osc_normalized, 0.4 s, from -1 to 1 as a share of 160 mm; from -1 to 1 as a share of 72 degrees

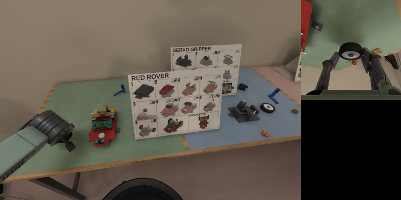R 584 322 71, 45 38 -81, -65 76 -1, 63. Base. Head -8 45. Camera 237 -11 573, 70 -10 -71, -14 -99 0

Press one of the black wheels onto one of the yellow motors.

[0.106, 0.009, 0.141, -0.186, -0.140, 0.216, 0.13, 0.000, 0.000, 0.000, 0.000, 0.000]
